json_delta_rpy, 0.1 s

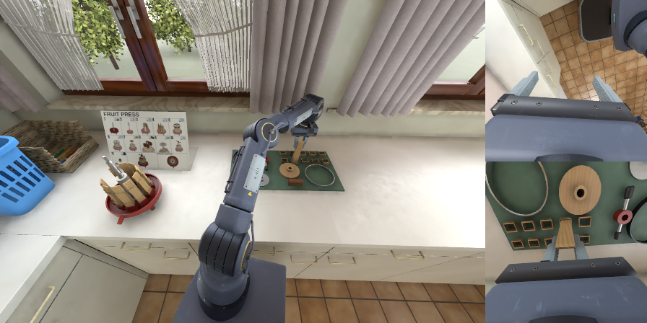R -163 -760 124, 0 1 -100, 98 19 0, 27. L 450 161 384, -1 0 -100, -97 26 1, 110. Base. Head -78 46. Camera -13 -81 663, 14 -68 -72, -98 -21 0

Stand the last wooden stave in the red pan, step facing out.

{"right": {"position": {"x": 4.5, "y": 2.8, "z": 8.3}, "rotation": {"roll": 0.2, "pitch": 0.2, "yaw": 1.0}, "grip": 0.00}, "left": {"position": {"x": -0.3, "y": 0.1, "z": 0.1}}}
